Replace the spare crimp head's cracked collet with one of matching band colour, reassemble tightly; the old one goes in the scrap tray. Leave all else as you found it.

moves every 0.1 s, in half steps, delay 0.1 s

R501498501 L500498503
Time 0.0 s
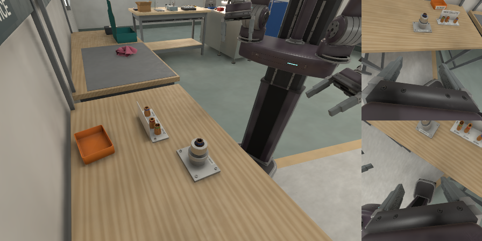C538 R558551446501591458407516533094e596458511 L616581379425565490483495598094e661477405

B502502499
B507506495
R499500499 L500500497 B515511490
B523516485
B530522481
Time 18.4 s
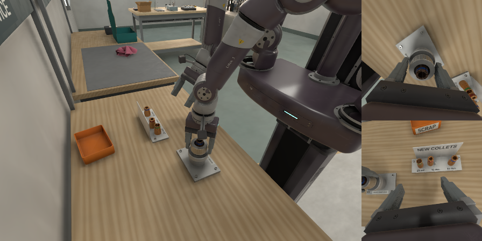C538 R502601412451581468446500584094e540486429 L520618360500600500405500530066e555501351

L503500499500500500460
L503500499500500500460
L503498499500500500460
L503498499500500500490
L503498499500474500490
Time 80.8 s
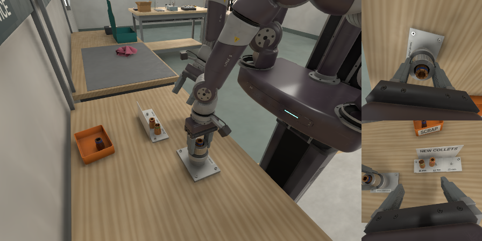C538 R504598411451581467444500583094e540483429 L520618361501600500407501463054e551498352

L501500498499608502500
L501500498499608502500
L501500498499608502500
L501500498499608502500
L503500499501608503500
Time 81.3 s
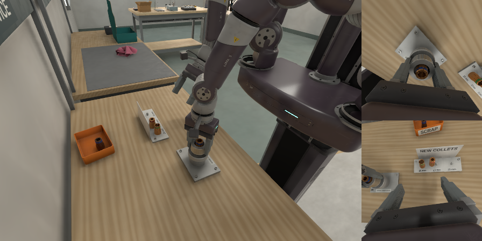C538 R504598411451581467444500583094e540483429 L520618361501600500420501560054e551499352

L503500499501608503500
L503500499501608503500
R504498497 L503500499501582503500
L503498499501540503500
hold
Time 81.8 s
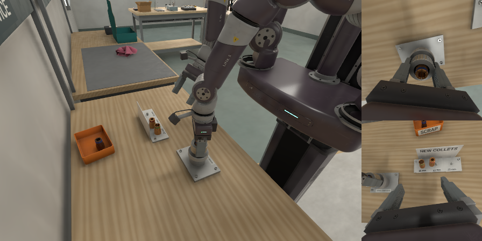C538 R504598411451581467444500583094e540483429 L520618361501600499501501600054e551499352

hold
L503498499501498503512
hold
L501498498502500501500
hold
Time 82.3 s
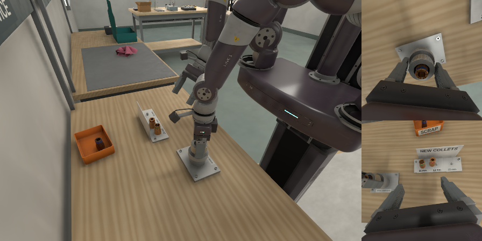C538 R504598411451581467444500583094e540483429 L520618361500600500506500600066e551498352

L502500501500492500500
L503500499500454500500
L503498499500414500500
L503498499500396500500
L503498499502394501500
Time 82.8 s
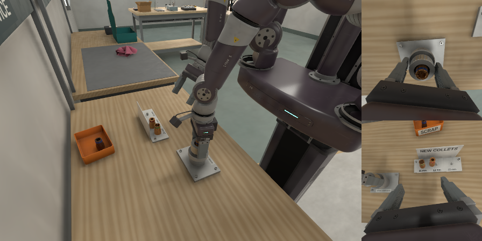C538 R504598411451581467444500583094e540483429 L520618360501600500473500596066e551499352

L503498499502392501500
L503498499500392500500
L503498499500392500500
L503498499500392500500
L503498499500392500500
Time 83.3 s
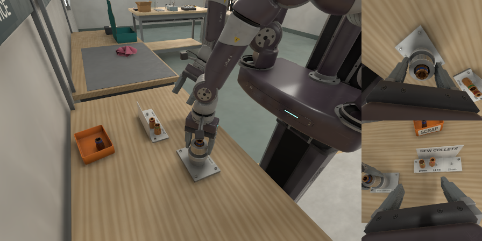C538 R504598411451581467444500583094e540483429 L520618361500600500404500528066e551498352

L503498499500392500500
L503500499502394501500
Re502500501 L503500499502394501500e493498501
L503498499501392498500
L503498499501392498500
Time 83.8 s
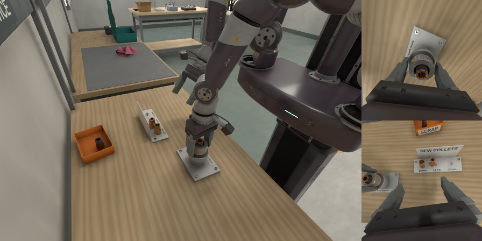C538 R504598411451581467444500583094e540483429 L520618361500600500426500433066e551498352

L503498499500392500500
L503498499502392501500
L503498499502392501500
L504498497500392500500
L503498499500394500500
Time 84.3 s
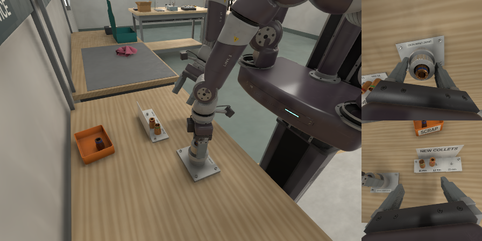C538 R504598411451581467444500583094e540483429 L520618361500600500518500402066e550498352

L503498499502394501500
L503498499502394501500
R503498499 L503500499500400500500
L503500499500436500500
hold
